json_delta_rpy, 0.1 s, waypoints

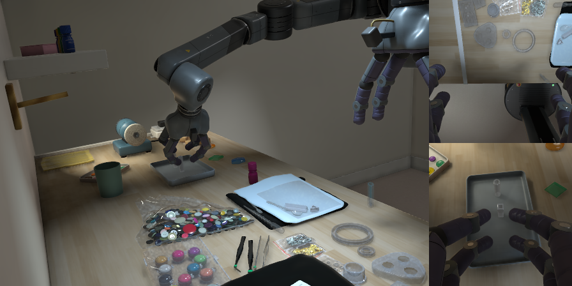R 764 -237 73, -3 -62 -78, -100 6 0, 24, tips 22 -22 176, 22 21 176, -22 22 176, -22 -21 176. L 564 349 224, 0 0 -100, 0 -100 0, 151, tips 22 88 176, 22 -88 176, -22 -88 176, -22 88 176. Camera 1087 806 390, -36 -89 -26, -91 40 -10

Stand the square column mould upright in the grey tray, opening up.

{"right": {"position": {"x": -0.3, "y": 13.6, "z": 31.2}, "rotation": {"roll": -0.1, "pitch": 0.1, "yaw": -0.1}, "thumb": {"thumb_x": 0.0, "thumb_y": -0.8, "thumb_z": 0.0}, "index": {"index_x": 0.0, "index_y": 1.0, "index_z": 0.0}, "middle": {"middle_x": 0.0, "middle_y": 0.3, "middle_z": 0.9}, "ring": {"ring_x": 0.0, "ring_y": -0.5, "ring_z": 0.9}}, "left": {"position": {"x": 0.0, "y": -0.2, "z": 0.1}}}
